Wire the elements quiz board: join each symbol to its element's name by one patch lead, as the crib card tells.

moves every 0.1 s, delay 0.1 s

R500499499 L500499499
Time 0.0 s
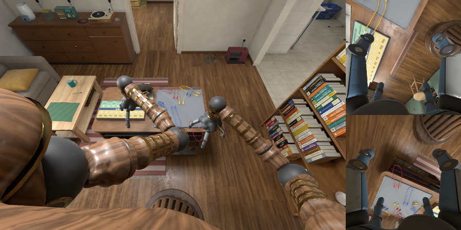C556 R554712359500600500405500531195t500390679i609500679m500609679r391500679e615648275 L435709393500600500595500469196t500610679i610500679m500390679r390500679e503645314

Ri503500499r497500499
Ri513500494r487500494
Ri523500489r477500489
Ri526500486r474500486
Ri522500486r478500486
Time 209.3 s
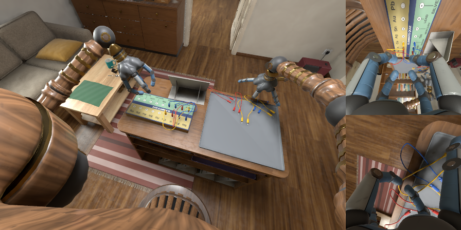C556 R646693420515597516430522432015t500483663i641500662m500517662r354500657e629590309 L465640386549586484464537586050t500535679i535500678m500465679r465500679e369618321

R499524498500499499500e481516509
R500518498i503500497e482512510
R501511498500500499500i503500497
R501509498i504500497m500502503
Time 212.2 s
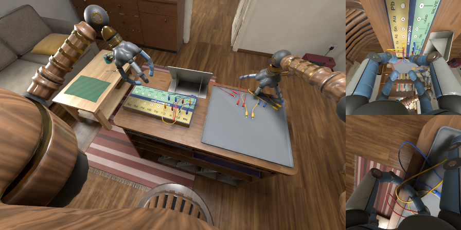C556 R646679420517597516431523431015t500483663i642500661m500518663r354500657e633581308 L465622386549586484464536586050t500535679i535500678m500465679r465500679e367608328

R500500498e497508503 Le501504505
hold
L500500498
hold
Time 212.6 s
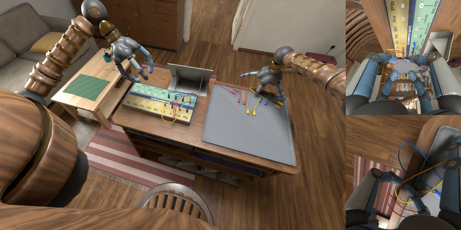C556 R645676420516597516431523431015t500483663i642500661m500517663r354500657e634579308 L465618386549586484464536586050t500535679i535500678m500465679r465500679e367605328

hold
hold
R501502501498500502500 L501499499
R501504502496499504500
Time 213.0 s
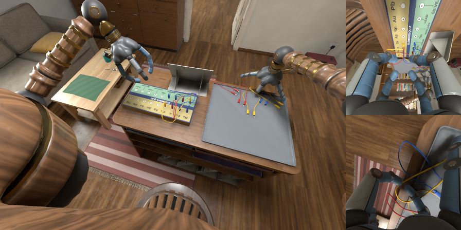C556 R646677421515598515431521431015t500483663i642500661m500517663r354500657e632580309 L465619386549586484464537586050t500535679i535500678m500465679r465500679e367606329

R500506502495499506500
R500507500494500506500
R500507499495500505500
R500507499
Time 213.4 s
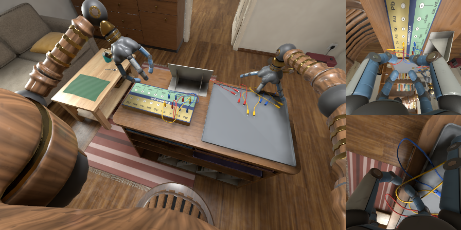C556 R646679421506600506430508429014t500483663i642500661m501517662r354500657e621584317 L465619386549586484464536586050t500535679i535500678m500465679r465500679e367606329

R501506498499500500500m498500501
R501505498
Rm498501502
Rm498502503
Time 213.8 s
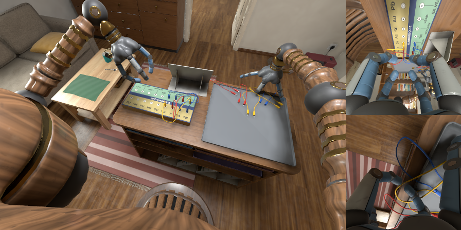C556 R646679421504600504430506429013t500483663i642500661m501516661r354500657e617585319 L465619386549586484464537586050t500535679i535500678m500465679r465500679e367606329

Rt500503500i504500496m499500502
R502505500t500505500m499497502
R503506501t500505500
Rt500505500i504500496m499496501
Rt500505500m500496500
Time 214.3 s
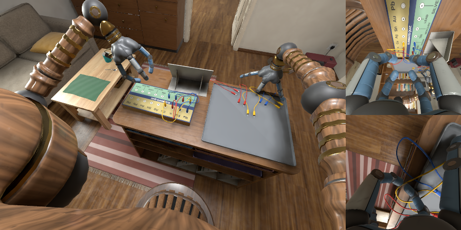C556 R646679422504600504430506429007t500488663i642500661m501514663r354500657e614586321 L465619386549586484464537586050t500535679i535500678m500465679r465500679e368606329

Rt500505500m499496500
Rt500505500m500497501
Rt500505500m500498502
Rt500506499m500497502
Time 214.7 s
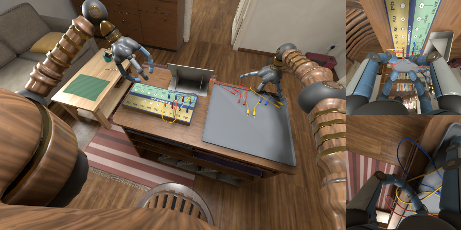C556 R646680422505600504430506429000t500492664i641500662m500508662r354500657e613586320 L465619386549586484464537586050t500535679i535500678m500465679r465500679e367605329

Rt500503497i504500496m500498499r501500501
Rt500506494i502500499m500494495r504500504
Rt500509492i497500502m500491492r508500506
Ri494500505m500491494r508500506
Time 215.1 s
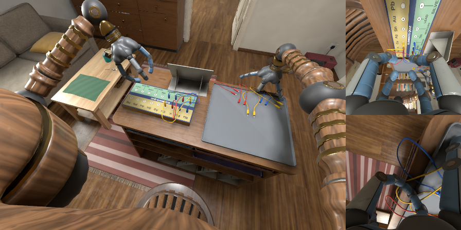C556 R646680422505600505430507429000t500492665i641500662m500507663r356500659e614586320 L465619386549586484464537586050t500535679i535500678m500465679r465500679e367605329

Ri492500506r508500506
Ri492500506r508500506
Ri492500506r508500505
Rr508500505
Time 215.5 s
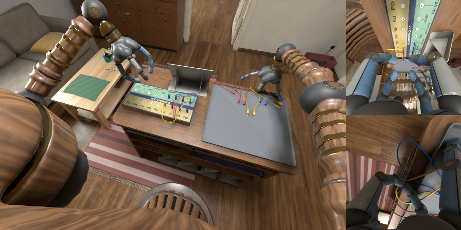C556 R646680422506600504430507429000t500492666i635500667m500507663r367500667e614586320 L465619386549586484464537586050t500535679i535500678m500465679r465500679e367606329

Ri495500504r508500505
Rr508500505
Rr509500505
Rr509500504
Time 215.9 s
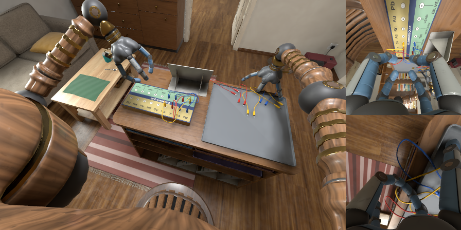C556 R646680422506600504430507429000t500492666i635500667m500507663r376500673e613586321 L465619386549586484464537586050t500535679i535500678m500465679r465500679e367606329

Rr507500503
Ri494500504
hold
hold
hold
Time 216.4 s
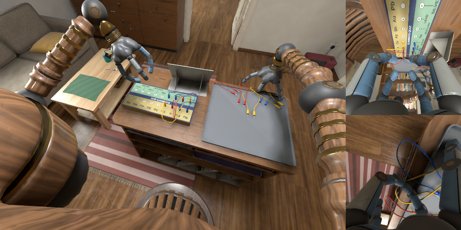C556 R646680422506600504430507429000t500492666i634500667m500507663r384500677e613586321 L465619386549586484464537586050t500535679i535500678m500465679r465500679e367606329

Ri493500504
hold
Ri492500505
Ri492500505
hold
Ri492500505
hold
Ri492500505
hold
hold
Ri492500505
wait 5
R499496497
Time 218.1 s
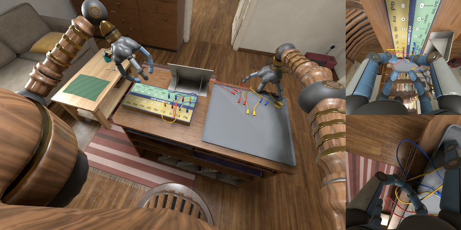C556 R647680422507600504430507429000t500492666i633500668m500507663r384500677e613586321 L465619386549586484464537586050t500535679i535500678m500465679r465500679e367606329

R499491497
R500484495i492500505
R500479493t500507494i492500504m500494495
R502479491501500501500t500507495i495500502m500494496r497500499
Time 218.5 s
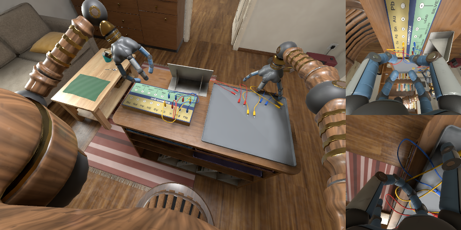C556 R646676421506600505430508429000t500492666i625500673m500507663r384500677e622582316 L465619386549586484464537586050t500535679i535500678m500465679r465500679e367605328

R501484491t500506495i499500500m500496497r494500497
R501491493i503500498m500495496r492500496
Ri505500497m500495497r492500496
Ri505500497r494500497
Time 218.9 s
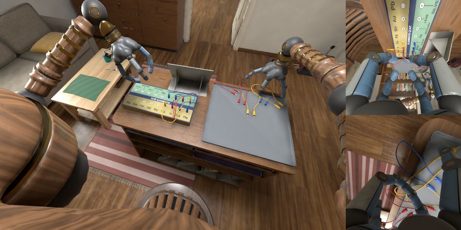C556 R647670419506600506430508429000t500492666i622500674m500507663r378500674e628579313 L465619386549586484464537586050t500535679i535500678m500465679r465500679e367606329

Ri504500498r496500498
Ri503500499
R500499498i502500499r498500499
R500496498
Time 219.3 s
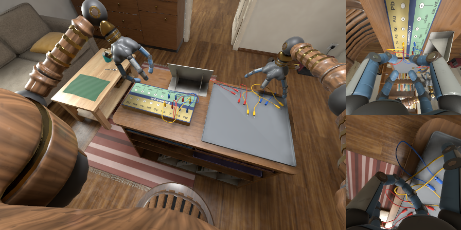C556 R647670419505600505430508429000t500492666i628500671m500507663r373500671e627579313 L465619386549586484464537586050t500535679i535500678m500465679r465500679e367606328

R500490497500501500500
R502482493500502501500e504489498
R504473486500503502500e515483490
R507465479500504502500m500495496e523480483
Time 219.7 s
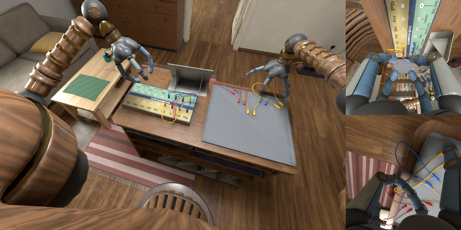C556 R647663416505600505428507431000t500492666i628500671m500507663r372500671e633573309 L465619386549586484464537586050t500535679i535500678m500465679r465500679e367606328

R510460473500505502500t500507495i498500501m500494496r502500501e527478478
R511456471499506502500t500507494i496500503m500493495r504500502e524477478
R510454472499506503500t500508494i493500504r507500504e520477479
R508452475499506503500t500508493i492500504m500492494r508500504e515475483
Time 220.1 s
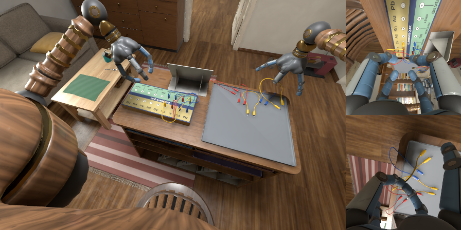C556 R651644405503600505422505438000t500493666i625500673m500507663r376500673e646562297 L465618386549586484464537586050t500535679i535500678m500465679r465500679e367605329

R507451477499506503500m500491493r507500504e511475486
R505450480499506503500i495500502r505500502e507476489
R504448481498506503500r503500502e504477490
R503447483498506503500i497500501r502500501e501477494
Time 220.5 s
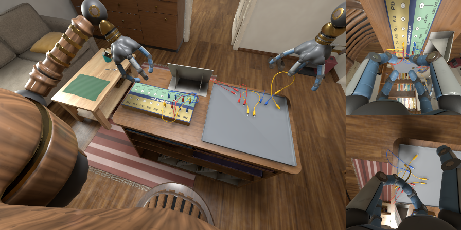C556 R653622396500600504416502445000t500493666i617500676m500507663r383500676e652549288 L465618386549586484464537586050t500535679i535500678m500465679r465500679e367605329

R500448485499505503500i498500501e499475496
R498448487499506502500
R495447488499506502500r501500500
R491447489499505503500e493477500
